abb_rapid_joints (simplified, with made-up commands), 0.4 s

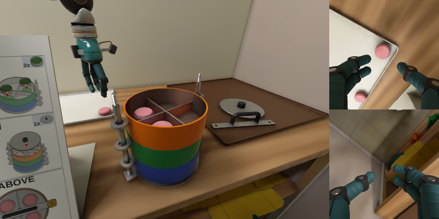R joints 82 77 -75 101 95 -81 -43, 461 -325 143, -1 -1 -100, 9 100 -1, 30, tips 0 -24 145, 12 23 146, -12 23 147. L joints 97 79 -106 91 -76 64 -84, 474 400 99, 0 1 -100, -35 -94 -1, 45, tips 0 31 146, 12 -30 147, -12 -31 147. Torso joints 480. Base. Head 24 30. Camera 191 37 260, 79 36 -50, 41 -91 0
T_ROB_R: MoveAbsJ [82.3,77.3,-75.3,101.0,94.9,-81.4,-43.2], v10, fine, tool0;
T_ROB_R: g_MoveTo 29.7;
T_ROB_R: Set_thumb [0.0,-23.9,145.2];
T_ROB_R: Set_index [11.5,23.0,146.5];
T_ROB_R: Set_middle [-11.5,22.7,146.5];
T_ROB_L: MoveAbsJ [96.7,78.9,-106.4,91.2,-75.6,64.2,-84.3], v10, fine, tool0;
T_ROB_L: g_MoveTo 44.6;
T_ROB_L: Set_thumb [0.0,31.2,145.7];
T_ROB_L: Set_index [11.5,-30.4,146.8];
T_ROB_L: Set_middle [-11.5,-30.6,146.8];
Set_torso [480.5];
Set_base [0.0,0.0,0.0];
Set_head [24.3,30.1];

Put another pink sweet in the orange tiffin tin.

T_ROB_R: g_MoveTo 29.8;
T_ROB_R: Set_thumb [0.0,-24.0,145.6];
T_ROB_R: Set_index [11.5,23.2,146.7];
T_ROB_R: Set_middle [-11.5,22.7,146.8];
T_ROB_L: MoveAbsJ [92.6,77.2,-106.4,89.6,-76.9,59.9,-86.7], v100, fine, tool0;
T_ROB_L: Set_thumb [0.0,31.1,145.7];
T_ROB_L: Set_index [11.5,-29.8,146.8];
T_ROB_L: Set_middle [-11.5,-30.8,146.8];
Set_base [0.1,0.1,0.0];
